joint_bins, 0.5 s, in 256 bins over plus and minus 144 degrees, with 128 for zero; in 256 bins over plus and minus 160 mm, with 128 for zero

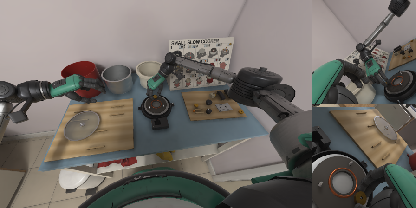R joints 75 28 -83 63 112 -73 -81, 523 -80 50, 0 -2 -100, -31 95 -2, 19, tips 15 32 124, 24 66 125, 6 65 125, -10 40 65, -21 39 59. L joints 8 42 5 115 105 -70 -54, 426 176 197, 20 -55 -81, -27 77 -58, 46, tips 15 -16 125, 24 -77 125, 6 -77 125, -10 -40 66, -21 -39 60. Torso joints 314. Base. Head -9 48. Camera 103 -11 513, 61 -10 -79, -16 -99 1

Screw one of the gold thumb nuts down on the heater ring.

132 140 118 153 102 154 190 7 128 133 125 128 126 127 127 125 126 128 128 125 129 129 126 128 128 128 128 128 128 128 122 128 128 128 128 128 128 128 128 128 128 128 128 128 128 128 128 128 128 128 128 128
